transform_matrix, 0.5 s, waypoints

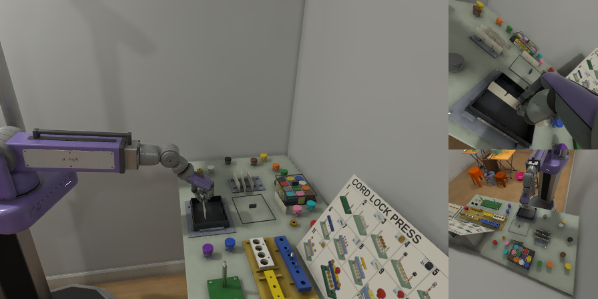R 630 193 882, 0 0 -100, 95 31 0, 0, tips 15 41 121, 23 54 121, 6 53 123, -8 29 64, -17 31 56. Base. Camera 823 -731 1539, -11 90 -43, 99 13 1
matrix: -0.307 0.952 0.001 0.630 0.952 0.307 -0.001 0.193 -0.001 0.001 -1.000 0.882; gripper: 0.000; thumb: 0.015 0.041 0.121; index: 0.023 0.054 0.121; middle: 0.006 0.053 0.123; ring: -0.008 0.029 0.064; little: -0.017 0.031 0.056
base: 0.000 0.000 0.000

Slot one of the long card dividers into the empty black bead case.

matrix: -0.327 0.944 0.035 0.629 0.943 0.329 -0.048 0.194 -0.057 0.017 -0.998 0.871; thumb: 0.017 0.056 0.114; index: 0.022 0.046 0.118; middle: 0.005 0.046 0.119; ring: -0.008 0.029 0.063; little: -0.016 0.031 0.057
